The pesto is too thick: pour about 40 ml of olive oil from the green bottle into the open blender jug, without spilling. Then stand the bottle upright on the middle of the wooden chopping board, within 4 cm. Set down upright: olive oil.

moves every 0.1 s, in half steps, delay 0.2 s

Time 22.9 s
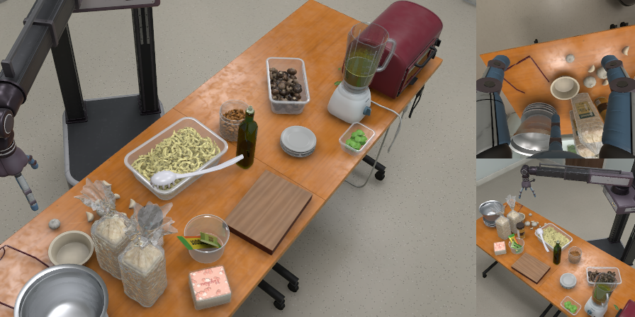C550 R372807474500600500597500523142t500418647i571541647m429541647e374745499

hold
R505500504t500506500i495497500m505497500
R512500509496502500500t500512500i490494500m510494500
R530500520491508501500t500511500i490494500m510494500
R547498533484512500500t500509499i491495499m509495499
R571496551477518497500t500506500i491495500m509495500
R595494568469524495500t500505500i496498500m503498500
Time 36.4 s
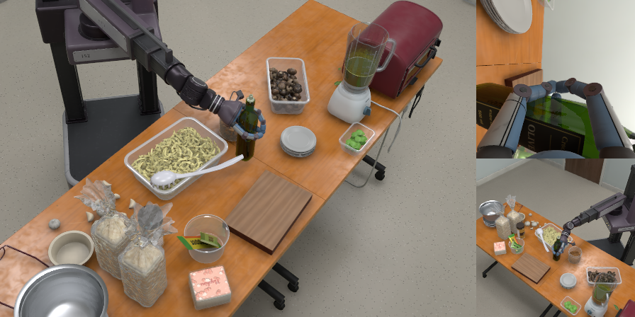C550 R537820551589532468509418443005t500496644i506504639m483511641e466800590

R500430500e500434500
R500430500e500434500
R500428500e500434500
R498430501e500434500
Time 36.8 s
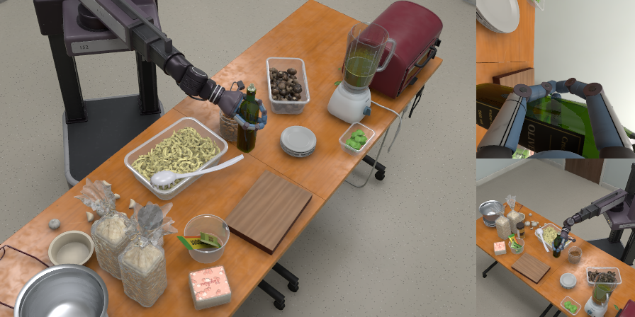C550 R537810551589532468509418444005t500496644i506504639m483511641e466790590

R498428501e500434500
R498428501e500434500
R500430500e500434500
R500430500e499434498
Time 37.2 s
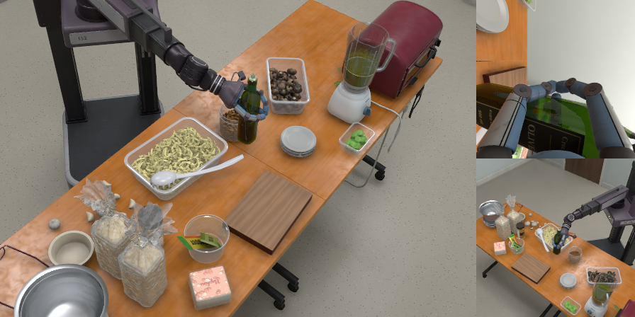C550 R537800551589532468509418444005t500496644i506504639m483511641e466780590

R500430500e499434498
R498432501e500434500
R498440501e502434499
R498452501e502444499
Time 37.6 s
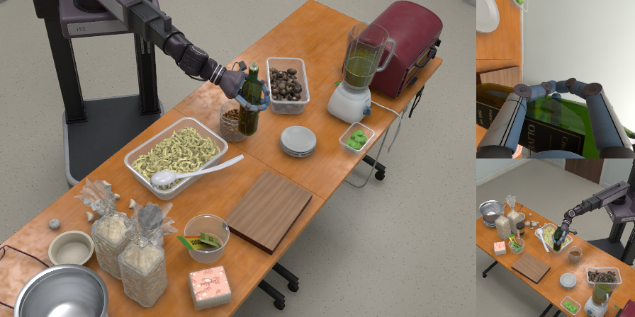C550 R537790551589532468509418444005t500496644i506504639m483511641e466770590

R500466500
hold
hold
hold
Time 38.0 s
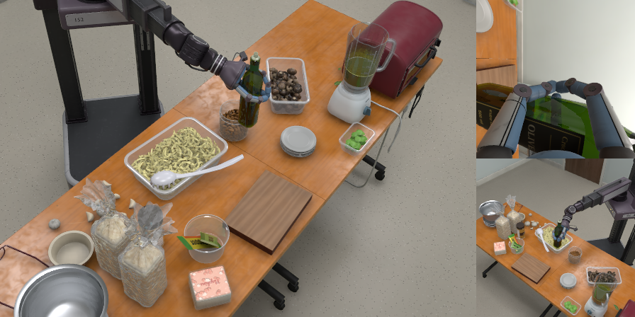C550 R537782551588534468511418443005t500496644i506504639m483511641e466761590

hold
R506502503498500501500
R518502508497500502500
R540502516493500504500
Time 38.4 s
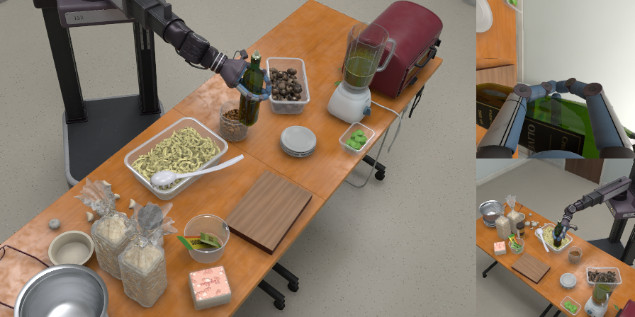C550 R537781551588534468511419443005t500496644i506504639m483511641e467760590

R563500526487500505500
R592500535481500507500
R616500544477500509500
R632498548474500511500
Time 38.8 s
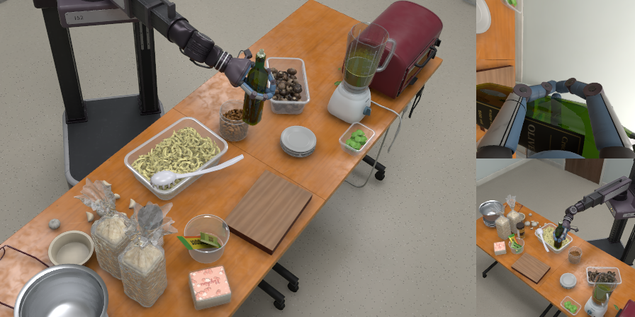C550 R541781552588535467512417445005t500496644i506504639m483511641e470760591

R641498552469500511500
R645496555468500512500
R646494556466500513500
R648492555463498512500
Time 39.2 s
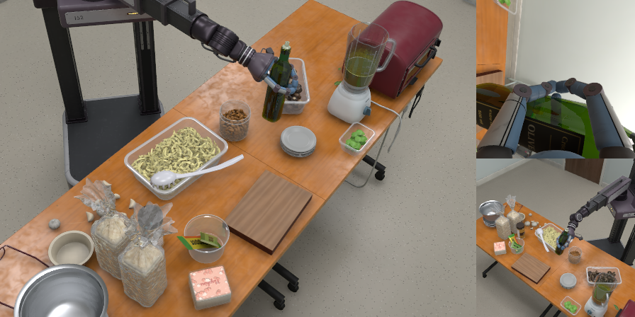C550 R559781559586534463516412456005t500496644i506504639m483511641e487760598

R647490554461498513500
R647488554458498515500
R646486552456500516500
R640482551452500516500
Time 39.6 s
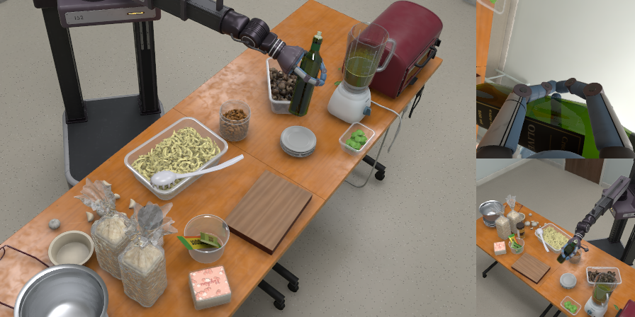C550 R581780567584532457522406472005t500496644i506504639m483511641e508760607

R629478548450500517500
R615476542448500518500
R597474536448500518500
R576472532448500518500
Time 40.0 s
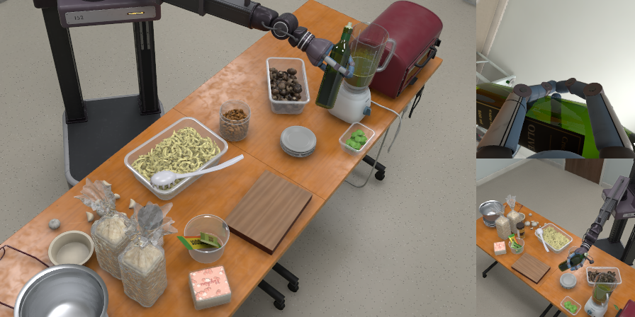C550 R603778574582529450530405494005t500496644i506504639m483511641e530760616

R559470526448498518500
R539470524448498518500
R525468520447498519500
R516468516448498518500
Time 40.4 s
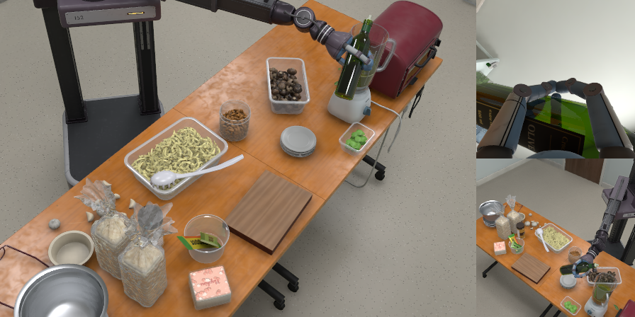C550 R616774579579522443538409518005t500496644i506504639m483511641e543760623

R510466513448498518500
R507464508448498518500
R502464499448498518500
R499462494448498518500
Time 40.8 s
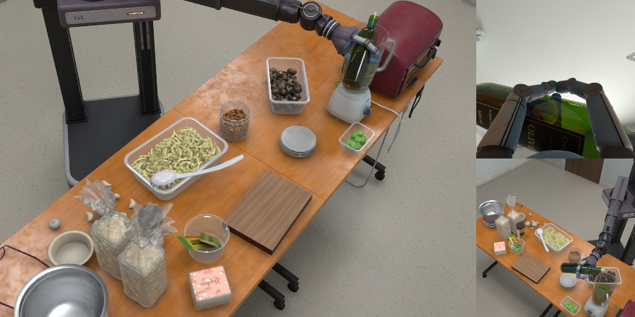C550 R619769582578514440546421541005t500496644i506504639m483511641e547760627

R497462490448498518500
R496462493448500518500
R497462495448500518500
R498462501447500517500
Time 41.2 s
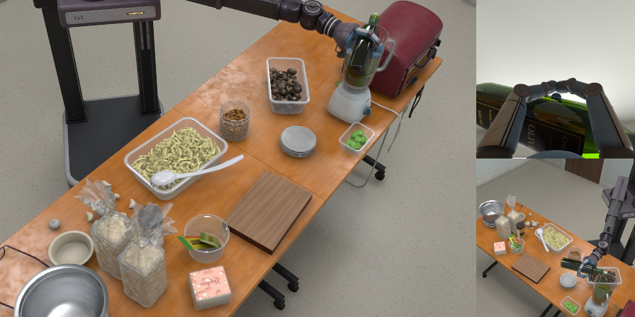C550 R620763581578505438552439560005t500496644i506504639m483511641e548760627

R499462503449500516500
R500464507452500516500
R501470509457500513500
R502476508467500510500
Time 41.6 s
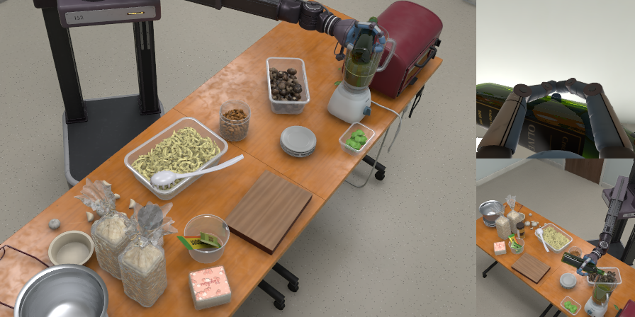C550 R620757581578495438556462574005t500496644i506504639m483511641e548760627

R502484508477500509500
R500490504487500505500
hold
R498498501
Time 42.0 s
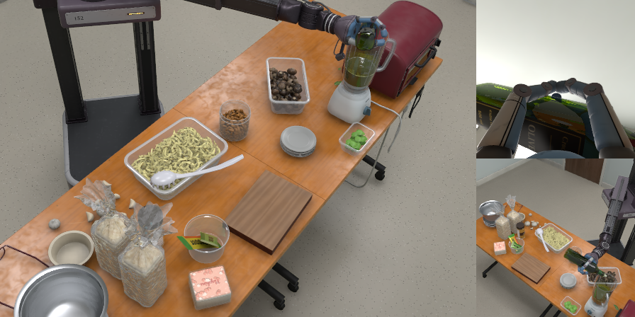C550 R620753582579488440558481579005t500496644i506504639m483511641e548760627

hold
hold
hold
hold
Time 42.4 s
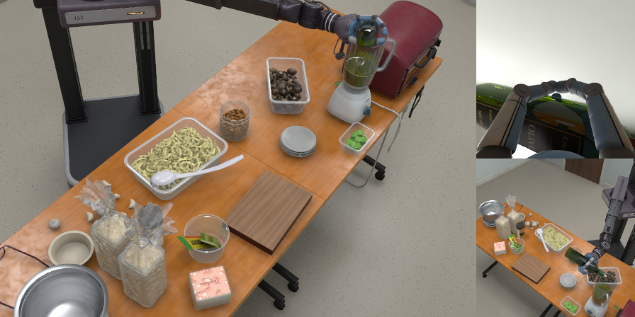C550 R620752582579487440558484580005t500496644i506504639m483511641e548760628

hold
hold
hold
hold
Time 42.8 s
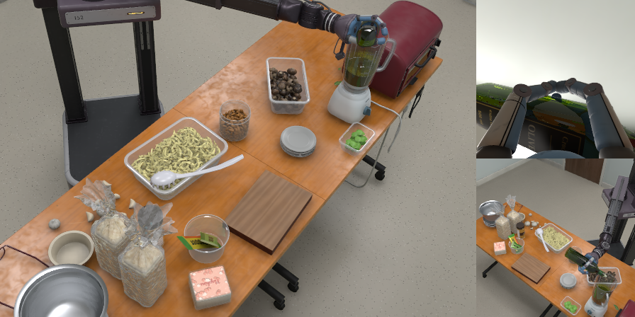C550 R620752582579487440558484580005t500496644i506504639m483511641e548760627

hold
hold
hold
hold
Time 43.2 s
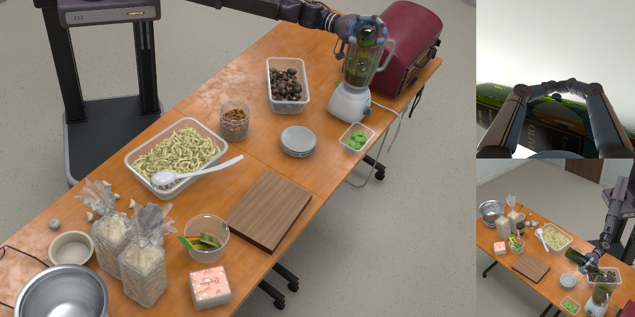C550 R620752582579487440558484580005t500496644i506504639m483511641e548760627

hold
hold
hold
hold
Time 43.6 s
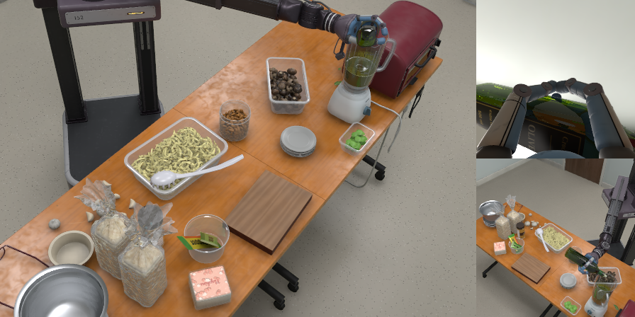C550 R620752582579487440558484580005t500496644i506504639m483511641e548760627

hold
hold
hold
hold
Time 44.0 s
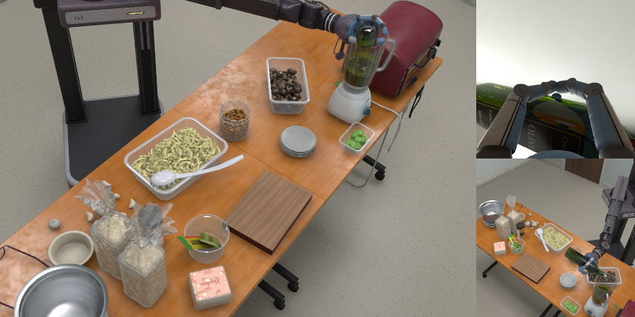C550 R620752582579487440558484580005t500496644i506504639m483511641e548760627

hold
hold
hold
hold
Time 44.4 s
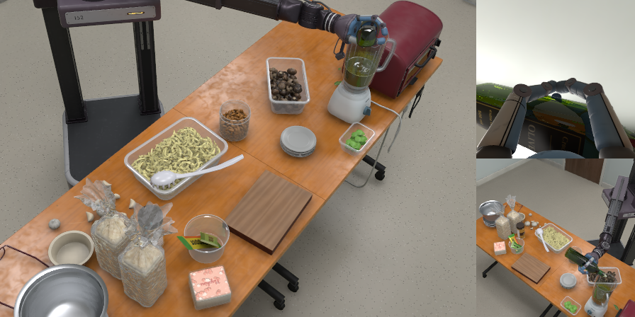C550 R620752582579487440558484580005t500496644i506504639m483511641e548760627

hold
hold
hold
hold
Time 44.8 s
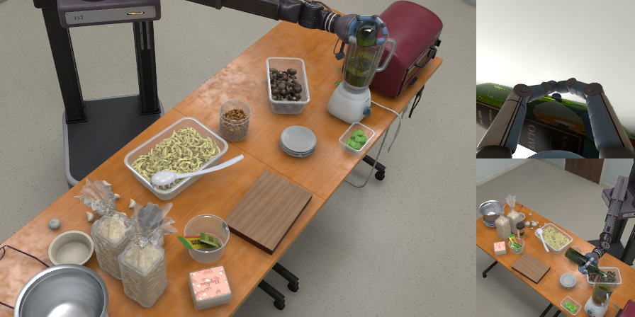C550 R620752582579487440558484580005t500496644i506504639m483511641e548760627

hold
hold
hold
hold
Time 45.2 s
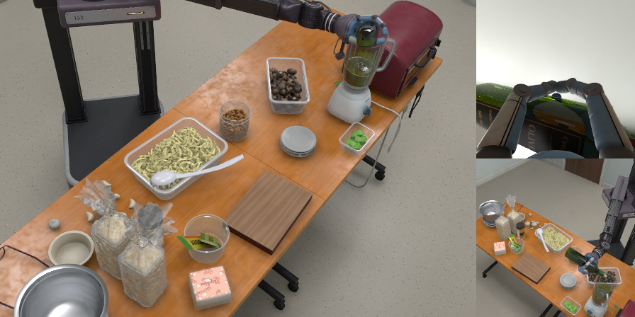C550 R620752582579487440558484580005t500496644i506504639m483511641e548760627

hold
hold
hold
hold
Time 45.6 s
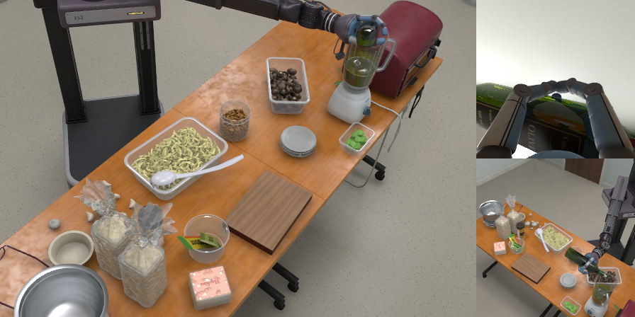C550 R620752582579487440558484580005t500496644i506504639m483511641e548760627

hold
hold
hold
hold
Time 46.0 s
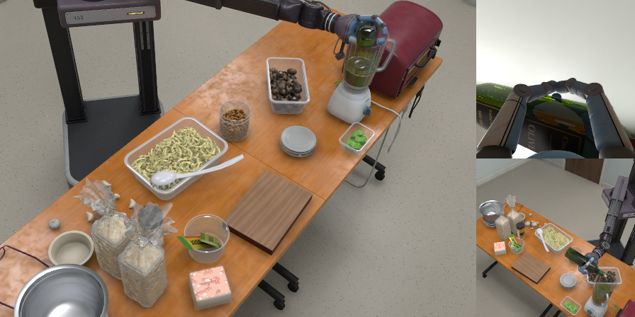C550 R620752582579487440558484580005t500496644i506504639m483511641e548760627

hold
hold
hold
hold
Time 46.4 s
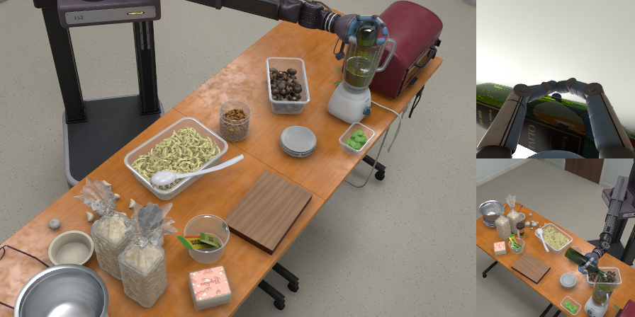C550 R620752582579487440558484580005t500496644i506504639m483511641e548760627

hold
hold
hold
hold
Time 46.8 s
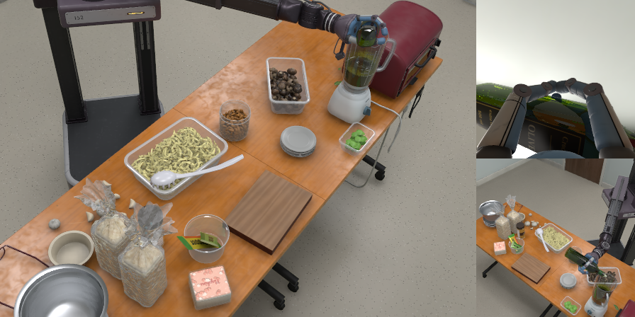C550 R620752582579487440558484580005t500496644i506504639m483511641e548760627

hold
hold
hold
hold
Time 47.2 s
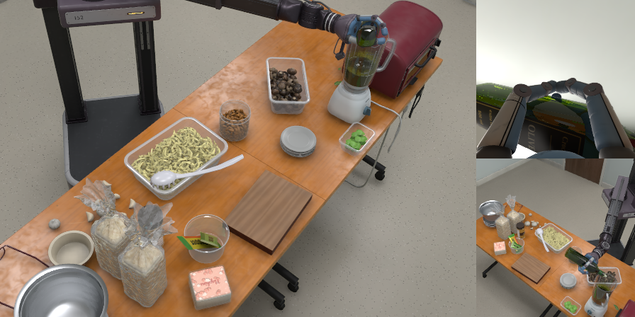C550 R620752582579487440558484580005t500496644i506504639m483511641e548760627

hold
hold
hold
hold
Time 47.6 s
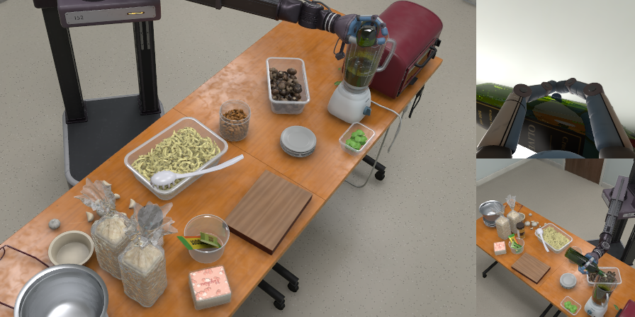C550 R620752582579487440558484580005t500496644i506504639m483511641e548760627

hold
hold
hold
hold
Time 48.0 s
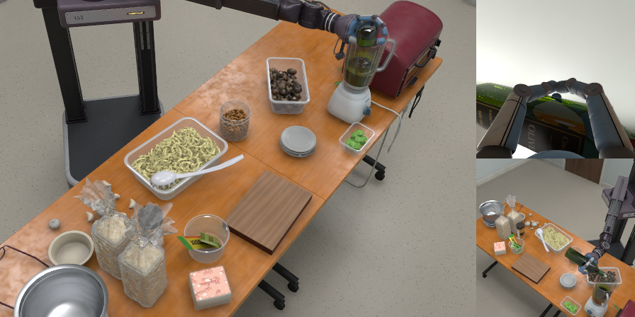C550 R620752582579487440558484580005t500496644i506504639m483511641e548760627

hold
hold
hold
hold
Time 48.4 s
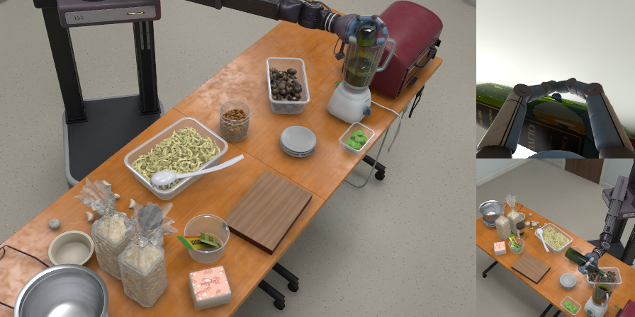C550 R620752582579487440558484580005t500496644i506504639m483511641e548760627

hold
hold
hold
hold
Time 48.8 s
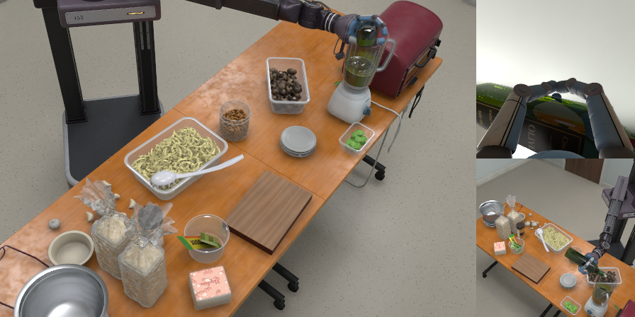C550 R620752582579487440558484580005t500496644i506504639m483511641e548760627

hold
hold
hold
hold
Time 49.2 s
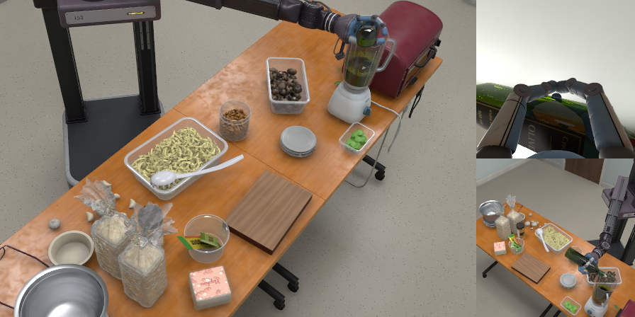C550 R620752582579487440558484580005t500496644i506504639m483511641e548760627

hold
hold
hold
hold
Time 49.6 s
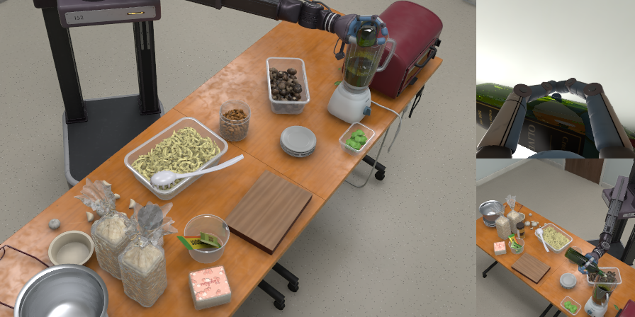C550 R620752582579487440558484580005t500496644i506504639m483511641e548760627

hold
hold
hold
hold
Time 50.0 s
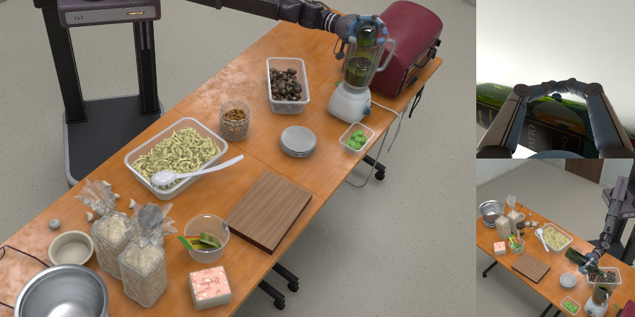C550 R620752582579487440558484580005t500496644i506504639m483511641e548760627

hold
hold
hold
hold
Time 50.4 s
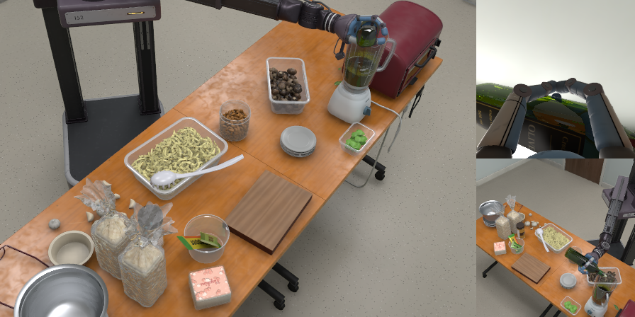C550 R620752582579487440558484580005t500496644i506504639m483511641e548760627

hold
hold
hold
hold
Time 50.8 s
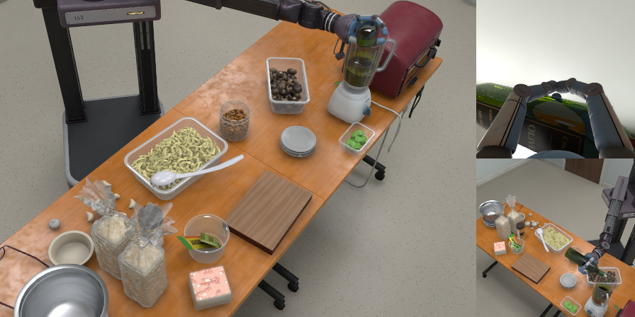C550 R620752582579487440558484580005t500496644i506504639m483511641e548760627

hold
hold
hold
hold
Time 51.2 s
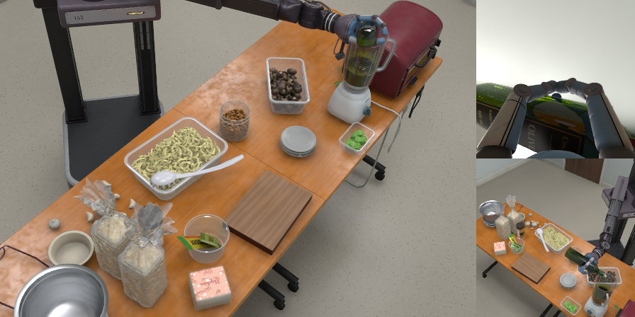C550 R620752582579487440558484580005t500496644i506504639m483511641e548760627

hold
hold
hold
hold
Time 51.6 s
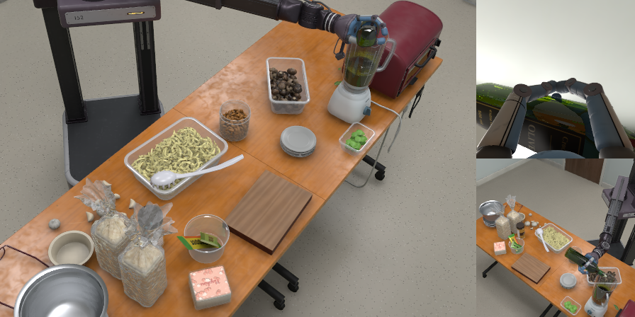C550 R620752582579487440558484580005t500496644i506504639m483511641e548760627

hold
hold
hold
hold
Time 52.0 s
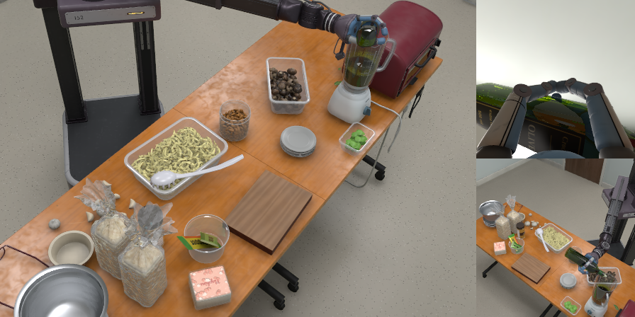C550 R620752582579487440558484580005t500496644i506504639m483511641e548760627

hold
hold
hold
hold
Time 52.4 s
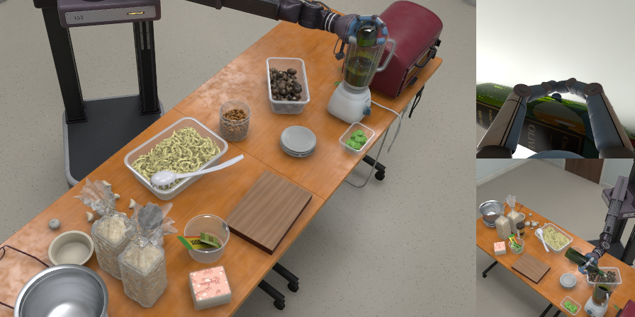C550 R620752582579487440558484580005t500496644i506504639m483511641e548760627

R499504498504500500500
R498508497510500497500
R497514495519500493500
R495520491527500491500
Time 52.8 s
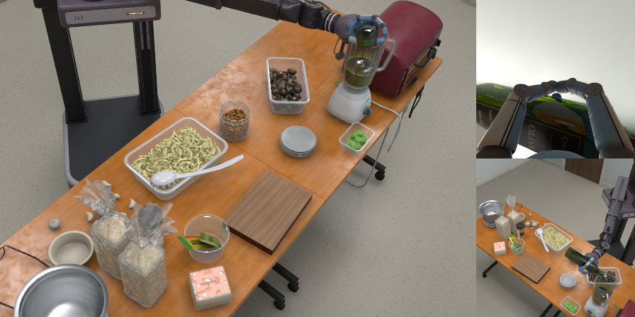C550 R620752582579487440558484580005t500496644i506504639m483511641e548760627

R495528491537500488500
R496534493545500486500
R497538495549500485500
R499538498551500484500
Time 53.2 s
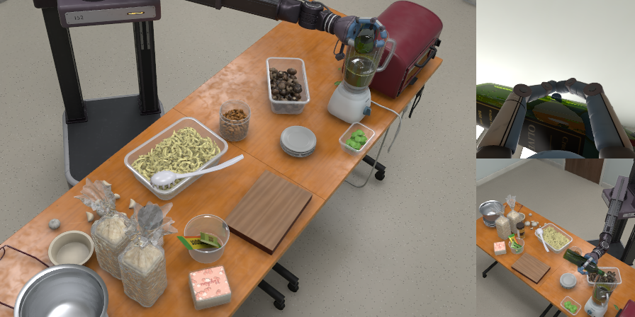C550 R619755581578491439557473577005t500496644i506504639m483511641e547760627

R501540502551500484500
R501538506551500484500
R503540510551500484500
R502538511551500484500
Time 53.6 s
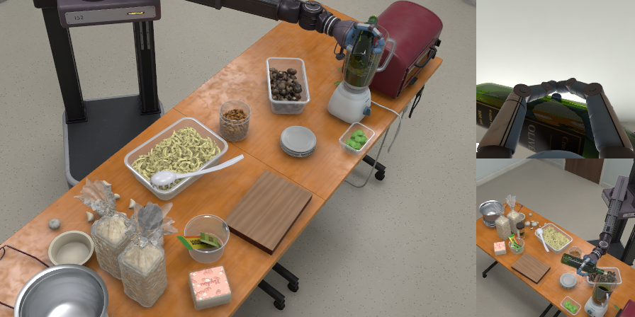C550 R619760581578500438554450567005t500496644i506504639m483511641e547760627

R499538505553502483500
R496538498553502483500
R491536489551504484500
R487534482550504483500
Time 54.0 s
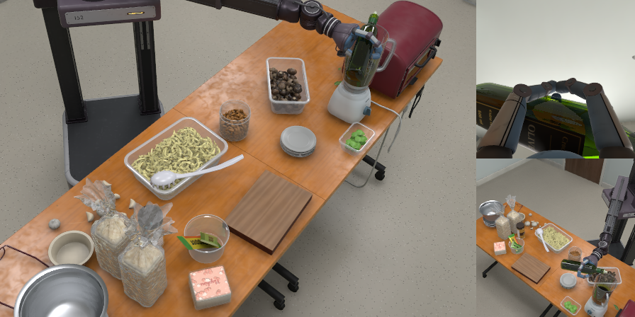C550 R620766582579510439549429551005t500496644i506504639m483511641e548760628

R479532475550506483500
R472532468550508483500
R461530456550510483500
R450528446547512482500
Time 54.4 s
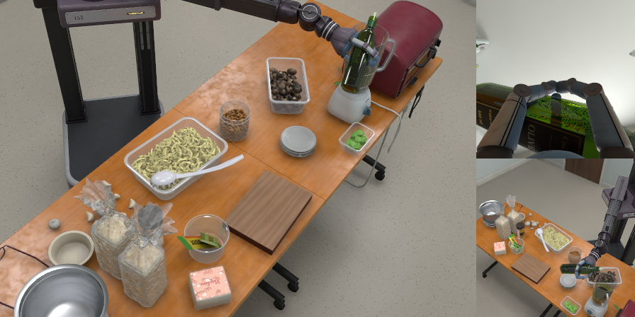C550 R618771580579518441542414529005t500496644i506504639m483511641e546760625

R438526432547512482500
R429524421546514480500
R418522406545518481500
R410520397544520479500
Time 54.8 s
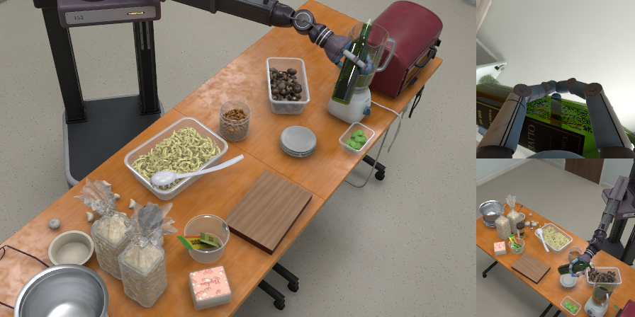C550 R612776573578525442534406504005t500496644i505504639m483511641e541760618

R405518388541522479500
R402514383537522481500
R402512379533522481500
R403510376531522482500
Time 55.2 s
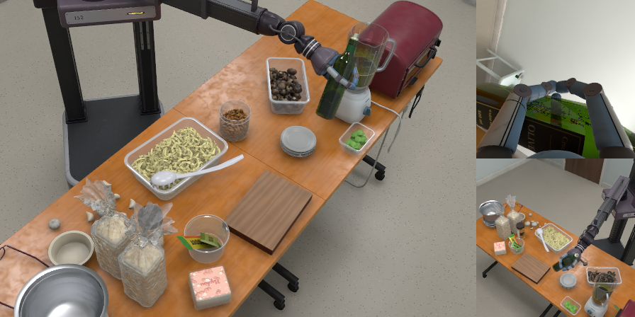C550 R599779558575531442523405479005t500496644i505504639m483511641e531760606

R405508375528522481500
R406506374527522482500
R408506373522522483500
R408504373520520484500
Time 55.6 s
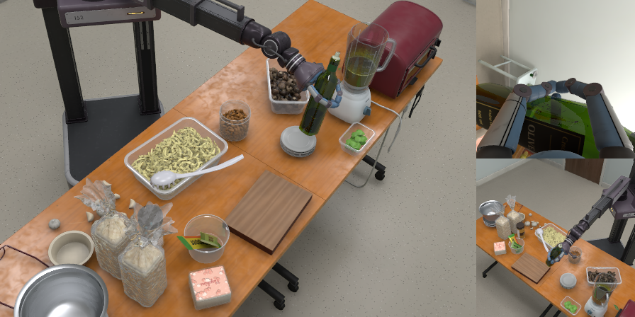C550 R585780540572533439510408461005t500496644i505504639m483511641e520760592

R410504372520520484500
R411502371519520485500
R415500378517520486500
R421500384515518487500
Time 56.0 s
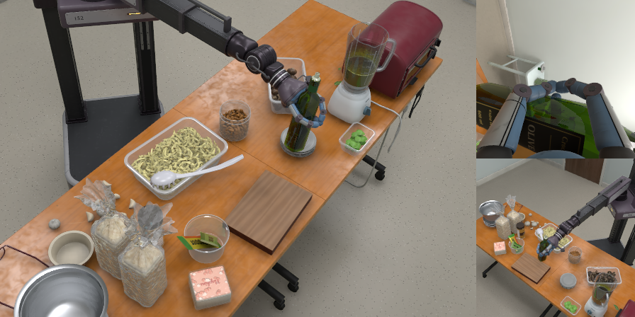C550 R571781521569534436496413450005t500496644i505504639m483511641e510760577

R433500400512516489500
R445500416509514492500
R460500440506510494500
R471500459505508497500
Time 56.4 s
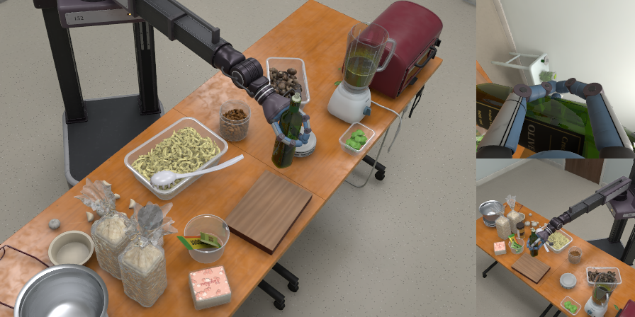C550 R559781503565534432484418444005t500496644i505504639m483511641e502760563

R483500478
hold
hold
hold
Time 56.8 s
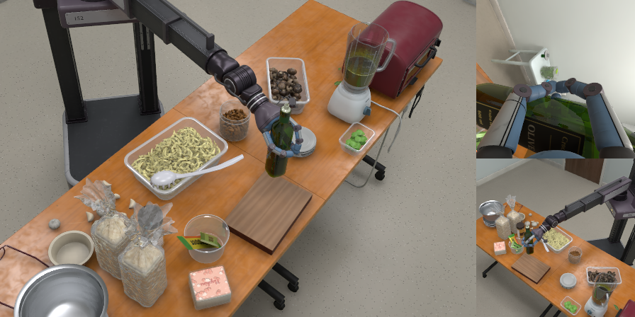C550 R554781495563534430479421443005t500496644i505504639m483511641e499760557

hold
R500500500
hold
R500504500
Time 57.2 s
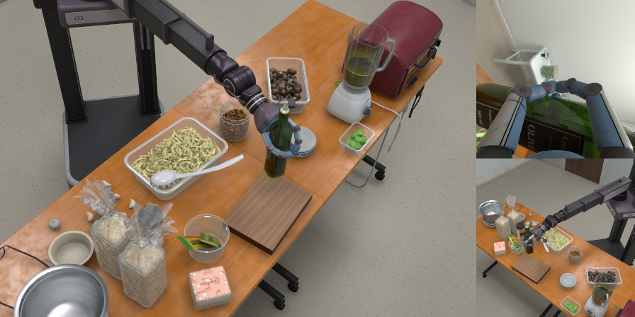C550 R554781495563534430479421443005t500496644i505504639m483511641e499760556

R500514500e499514498
R498528501e499528498
R498546501e499544498
R498560501e499556498
